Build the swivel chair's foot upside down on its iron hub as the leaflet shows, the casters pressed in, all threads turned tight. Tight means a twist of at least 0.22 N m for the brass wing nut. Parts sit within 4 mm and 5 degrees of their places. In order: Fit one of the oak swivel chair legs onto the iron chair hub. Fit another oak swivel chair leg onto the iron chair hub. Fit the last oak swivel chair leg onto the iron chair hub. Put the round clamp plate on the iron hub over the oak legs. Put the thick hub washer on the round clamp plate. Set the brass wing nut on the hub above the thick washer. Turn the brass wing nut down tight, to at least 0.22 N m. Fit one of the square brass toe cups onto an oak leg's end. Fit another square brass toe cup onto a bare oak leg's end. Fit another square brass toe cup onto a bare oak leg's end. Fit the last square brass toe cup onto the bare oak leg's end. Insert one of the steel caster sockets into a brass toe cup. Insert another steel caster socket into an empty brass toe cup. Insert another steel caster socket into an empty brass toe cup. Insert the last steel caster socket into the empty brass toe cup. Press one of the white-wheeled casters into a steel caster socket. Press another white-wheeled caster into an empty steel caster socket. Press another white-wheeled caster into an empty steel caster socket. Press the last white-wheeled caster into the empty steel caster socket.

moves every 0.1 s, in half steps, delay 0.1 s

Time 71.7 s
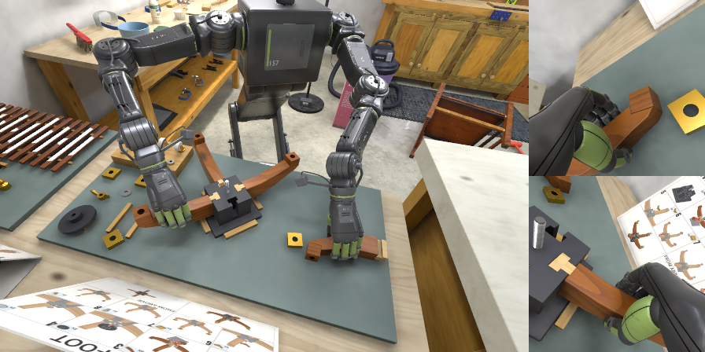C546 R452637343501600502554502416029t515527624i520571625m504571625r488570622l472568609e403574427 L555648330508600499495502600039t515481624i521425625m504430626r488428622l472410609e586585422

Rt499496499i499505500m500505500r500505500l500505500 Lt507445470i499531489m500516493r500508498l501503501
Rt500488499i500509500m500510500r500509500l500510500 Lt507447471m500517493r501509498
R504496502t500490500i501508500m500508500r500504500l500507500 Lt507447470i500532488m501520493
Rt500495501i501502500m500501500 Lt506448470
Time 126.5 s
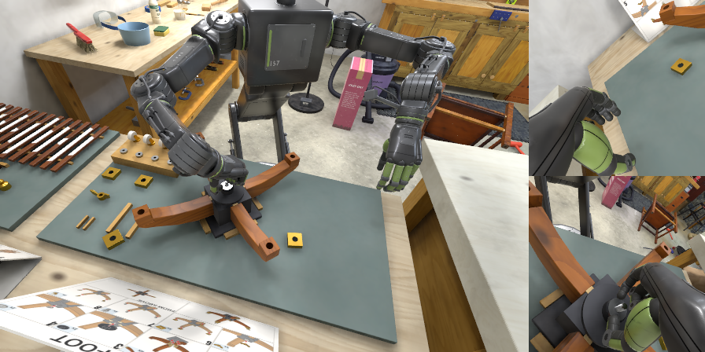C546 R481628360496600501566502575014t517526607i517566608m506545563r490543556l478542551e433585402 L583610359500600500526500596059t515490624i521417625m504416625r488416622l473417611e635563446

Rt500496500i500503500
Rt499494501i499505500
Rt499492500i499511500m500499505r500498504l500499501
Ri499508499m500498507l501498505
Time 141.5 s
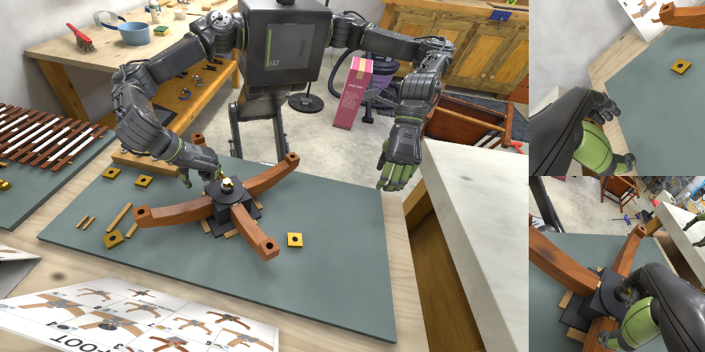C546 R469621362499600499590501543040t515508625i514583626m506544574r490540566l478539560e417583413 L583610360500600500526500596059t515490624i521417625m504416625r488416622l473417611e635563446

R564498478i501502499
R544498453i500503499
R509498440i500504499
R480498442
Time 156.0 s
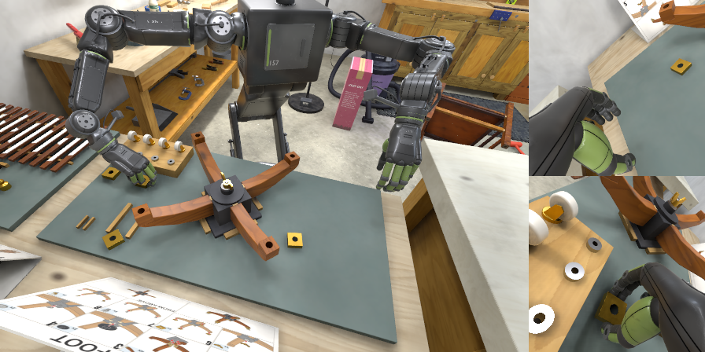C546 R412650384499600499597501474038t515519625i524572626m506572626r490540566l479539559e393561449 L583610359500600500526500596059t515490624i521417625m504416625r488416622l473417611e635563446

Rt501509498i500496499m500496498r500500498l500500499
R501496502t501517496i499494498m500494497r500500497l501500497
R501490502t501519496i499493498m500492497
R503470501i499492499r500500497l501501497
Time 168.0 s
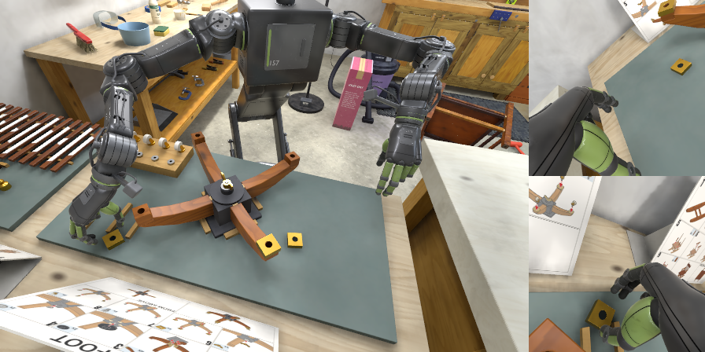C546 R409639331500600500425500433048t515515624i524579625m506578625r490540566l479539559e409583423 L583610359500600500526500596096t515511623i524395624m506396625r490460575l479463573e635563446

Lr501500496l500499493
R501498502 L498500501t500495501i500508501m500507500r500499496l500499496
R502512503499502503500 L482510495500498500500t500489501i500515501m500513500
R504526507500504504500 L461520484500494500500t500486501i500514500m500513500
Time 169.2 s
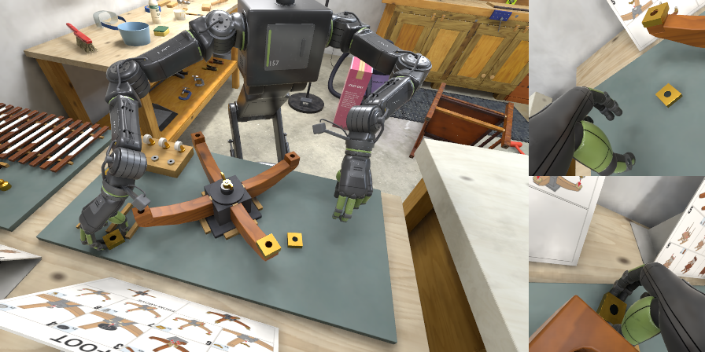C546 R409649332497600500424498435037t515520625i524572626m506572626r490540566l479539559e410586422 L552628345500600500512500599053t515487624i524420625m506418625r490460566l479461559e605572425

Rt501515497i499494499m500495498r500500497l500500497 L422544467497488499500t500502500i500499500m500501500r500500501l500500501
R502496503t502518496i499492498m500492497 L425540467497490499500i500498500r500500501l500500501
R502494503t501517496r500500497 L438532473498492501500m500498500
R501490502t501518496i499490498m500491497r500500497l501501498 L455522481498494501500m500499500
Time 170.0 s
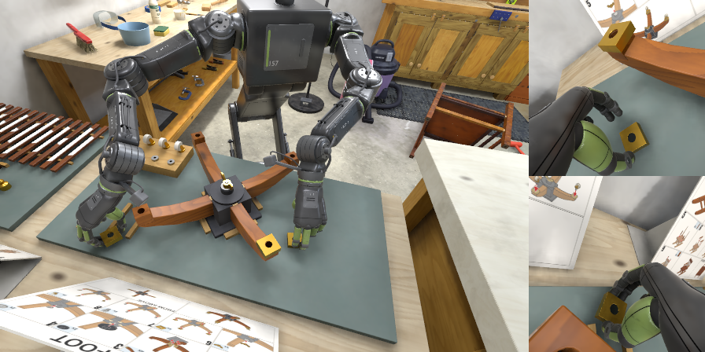C546 R409641332497600500424498435035t515522624i524571625m506572625r490540560l479540554e408582422 L530640335500600500503500600054t515488624i524419625m506419625r490460566l479461560e578579420

R500386500
R506388501r500501498l500501498
R531404504500506500500
R564426507501512497500
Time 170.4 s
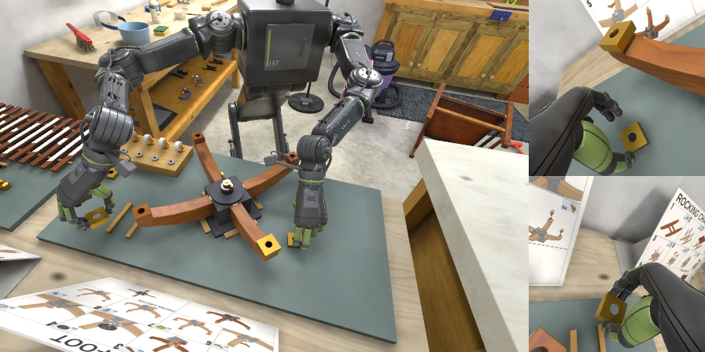C546 R410618332497600500423498436035t515522624i524571625m506572625r490541557l478541552e408577421 L530640335500600500503500600054t515488624i524419625m506419625r490460566l479461560e578579420

R591458506501518497500t502518496r500501499l500501499
R603484506501520497500e545508452
R587504506501516497500
R556508507501512497500
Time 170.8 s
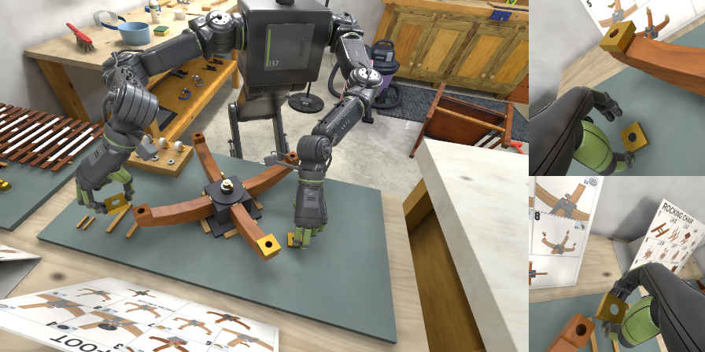C546 R429611333500600500416500446035t515522624i524571625m506572625r490542556l478542551e416578413 L531640335500600500503500600054t515488624i524419625m506419625r490460566l479461560e578579420

R528506506
R509500504
hold
hold
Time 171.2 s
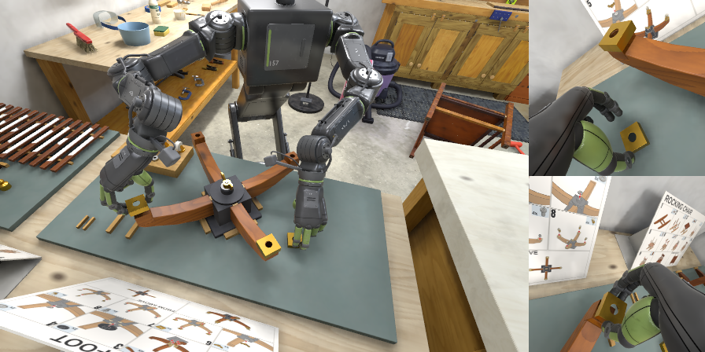C546 R434613333501600500414501449035t515522624i524571625m506572625r490542556l478542551e418579411 L530640335500600500503500600054t515488624i524419625m506419625r490460566l479461560e578579420

hold
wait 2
L503496505
hold
hold
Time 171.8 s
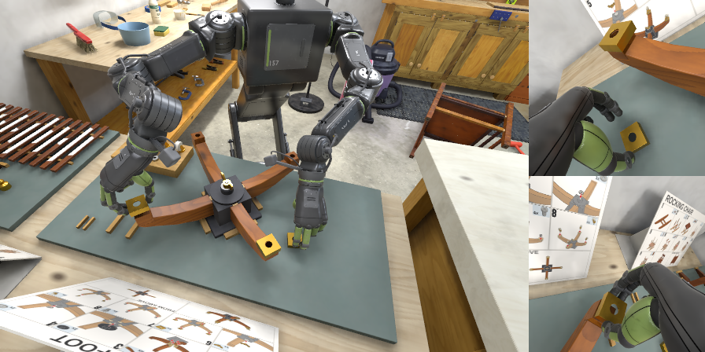C546 R434613333501600500414501449035t515522624i524571625m506572625r490542556l478542551e418579411 L530640335500600500503500600054t515488624i524419625m506419625r490460566l479461560e579579420

hold
R500504504501502502500
R500512504501504502500
R502516503
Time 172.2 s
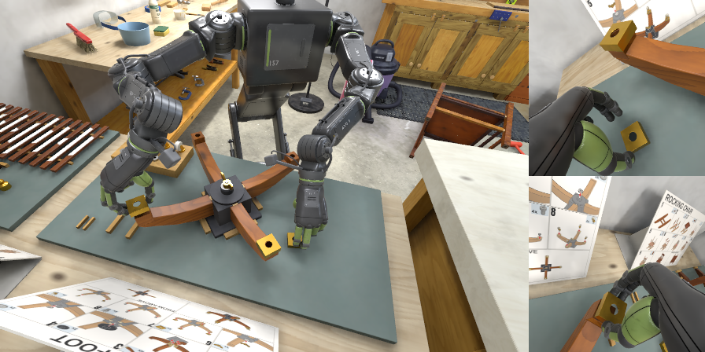C546 R434614333500600501413501450035t515522624i524571625m506572625r490542556l478542551e418580411 L531640335500600500503500600054t515488624i524419625m506419625r490460566l479461560e579579420

R502512503
R501506502
R501504502
R502508503
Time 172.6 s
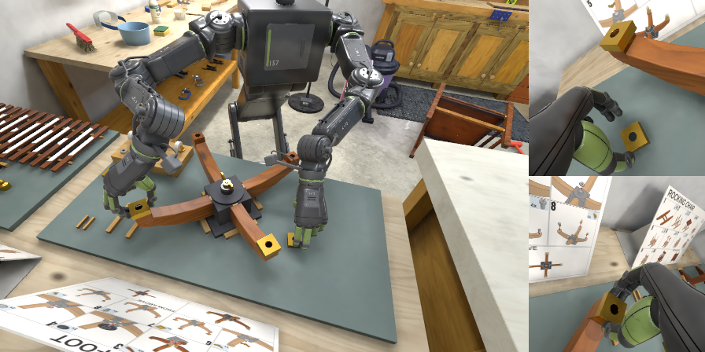C546 R434617333500600501413500451035t515522624i524571625m506572625r490542556l478542551e418581411 L531640335500600500503500600054t515488624i524419625m506419625r490460566l479461560e579579420

R502512503
R501510502502500499500
hold
hold
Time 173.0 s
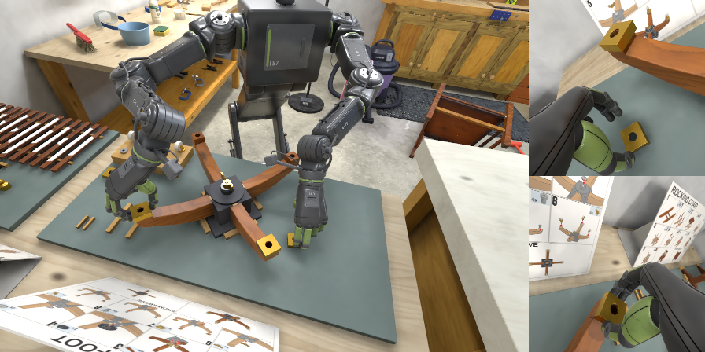C546 R434619333501600501413501451035t515522624i524571625m507572625r490542556l478542551e418582411 L530640335500600500503500600054t515488624i524419625m506419625r490460566l479461560e579579420

hold
R499500503502500503500 L502514503
R499506503505502504500t501514498i500493499m499494499r500501500 L500530504499498503500
R501506502t500505500i500498500m500498500 L498534504
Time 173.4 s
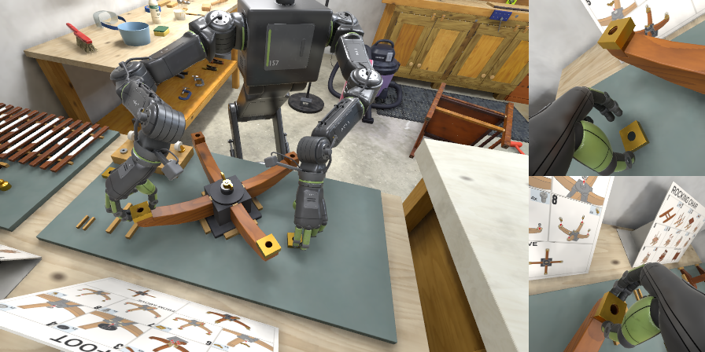C546 R434620333499600503413501451035t515521624i524571625m506571625r490542556l478542551e419582411 L531644335499600500502500600054t515488624i524419625m506419625r490460566l479461560e578581421

R501500502t500499500i500501500m500501500r500499500 L499528503t500494500i500505500m500505500
R497482507500494500500t500497500i500503500m500503500r500499500 L499524503
R493466512500488500500t500501500i499500500m500500499 L499522503i500505500m500505500
R485466521500478500500t500500499i500502500m500502500 L500512504t500496500i500505500m500505500
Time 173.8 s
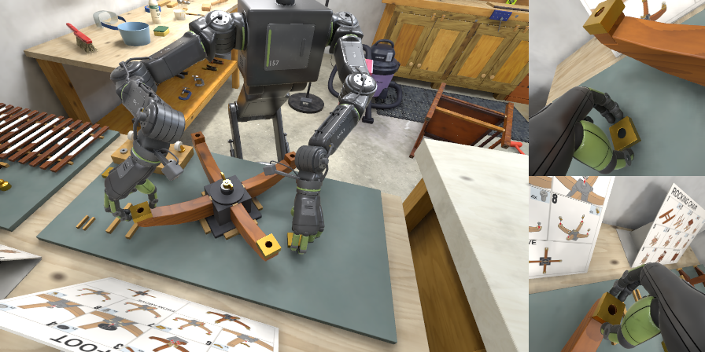C546 R433617334499600504415501448040t515519625i524573626m506573625r490542556l478542551e418580412 L530650335499600500502500600044t515482624i524424625m506424625r490460566l479461560e575585422

R477482531500468500500t500493500i500508500m500507500r500499502l500499501 Lt500496500i500505500m500505500
R473492536499464498500m500508501r500497503l501497503 Li500505500m500505500
R475496535499462498500t500494500r500499506l500499504 Lt500496500i500505500m500505500
R475498535501462497500l500499503 Lt500497500i500501500m500501500
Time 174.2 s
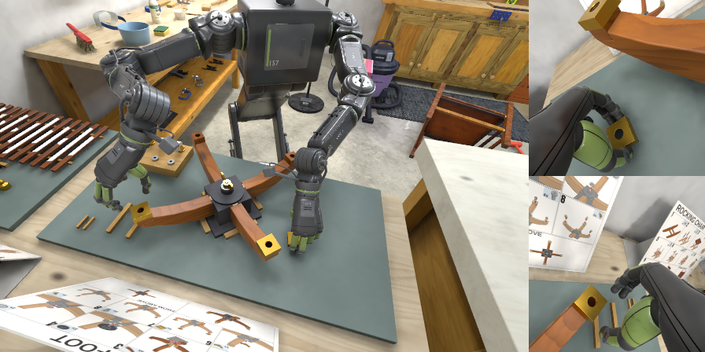C546 R428615341498600503431501428053t515513625i524581626m506581625r490540560l478540554e407577423 L530650335499600500502500600038t515481625i524429626m506429625r490460566l479461560e575585422

R474498533501462497500r500500503l500501504 Lt500490498i499503499m500503499r500500498l500500498
R474498533500462500500r500500502l501499504 Lt501484497i499506499m500506498r500500497l501500497
R475498535500464500500r500500502l501499504 L502492503t501482496i499508498m500507497
R475496535499464498500r500500502 L502472503t501482496i499510498m500509497r500500497l501499497
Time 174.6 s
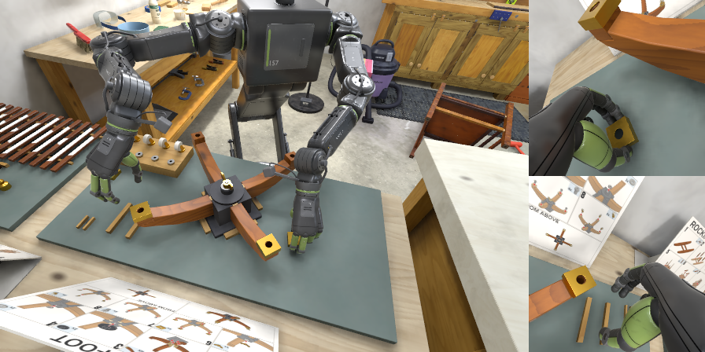C546 R422615347498600503454502411054t515512624i524581626m506581626r490540564l479539558e398570436 L530650335499600500502500600035t515479624i524429625m507429625r490460564l479461557e576585422

R474496533499462498500r500500502 L503450508498498501500r500500497e522470493
R474496533499462498500 L501428521498494501500l500500498e534456490
R475498535499464498500 L500412533500492500500r500500497l500500498e541448493
R475496535499464498500 L499404539500490500500
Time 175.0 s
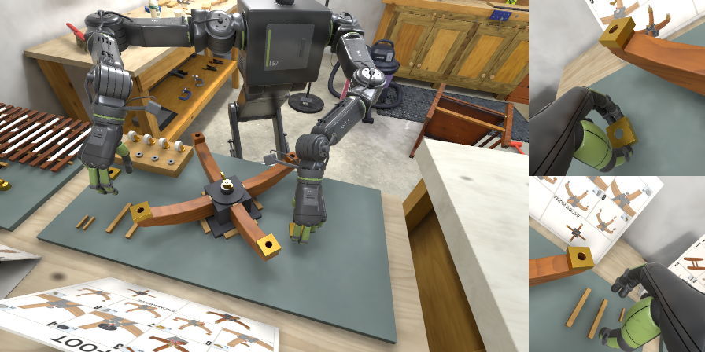C546 R416615354498600502480501402054t515512624i524581626m506581626r491540565l479539559e394561448 L530636339499600499498501600035t515479624i523429625m507429625r490460561l479460555e584576420

R472496534499462498500 L501404542500488500500r500499497l500499498
R471496533499462498500e494478539 L500408552502484499500
R474498533500462500500 L499418565503480501500
R474498533500462500500 L498438582503476501500t502482496r500499498l500499498
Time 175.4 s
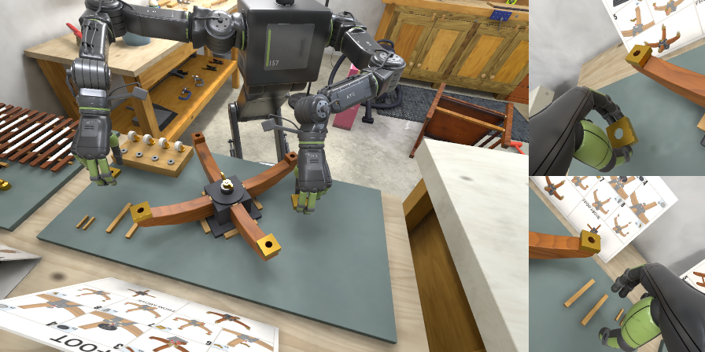C546 R410615361498600501508501400054t515512624i524581626m506581626r490540565l479539559e392555457 L530617350499600499487501599035t515479624i524429625m507429625r490459558l478459553e591566420

R472498534500462500500 L499460595502472499500e517470504
R474496533499462498500 L499480603502470499500e515478505
R474498533499462498500 L498494605502470499500r499498499e503490501
R474502533500462500500 L498498605502470499500e497496499
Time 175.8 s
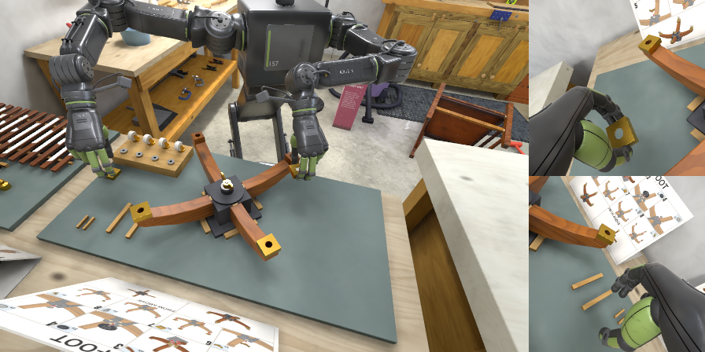C546 R404615368499600501536501407054t515512624i524581626m506581626r490540565l479539559e392553463 L529612371499600499466501594035t515479624i524429625m507429625r490458556l478458551e595561421

R474504533500462500500 L498498601502470499500e489496498
R475510535500462500500 L499508581503476501500e489494498
R474510533500462500500 L498508553503484501500e482484497
R473516532500462500500 L499506529502492499500e485484498
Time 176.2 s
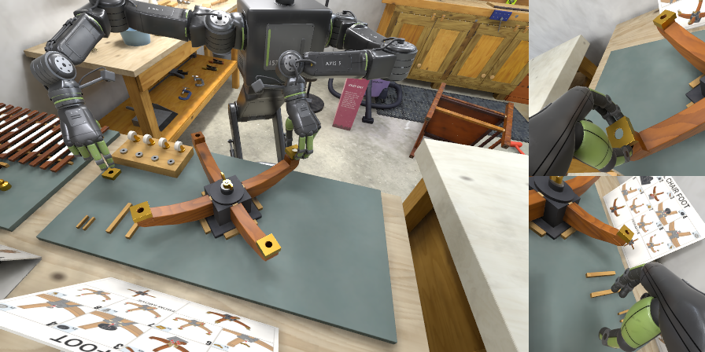C546 R397617375499600500560501420054t515512624i524581626m506581626r490540565l479539559e391555465 L529613387499600499450500587035t515479624i524429625m507429625r490457556l478458551e594559421

R474522533500462500500 Le492498498
R473526532500462500500
R475534532500462500500
R474542533500462500500
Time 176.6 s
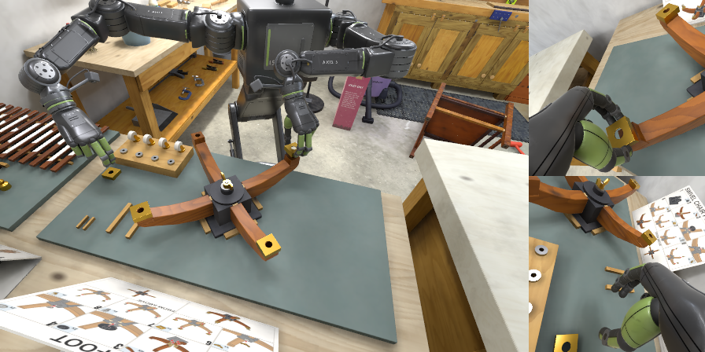C546 R392624382499600500580501440054t515512624i524581626m506581626r490540565l479539559e391558462 L529614388500600499449501586035t515479624i524429625m507429625r490457556l478458551e593559421

R472548534500462500500
R474550533499462498500 L501498502
R473548532499464498500
R478540528500468500500
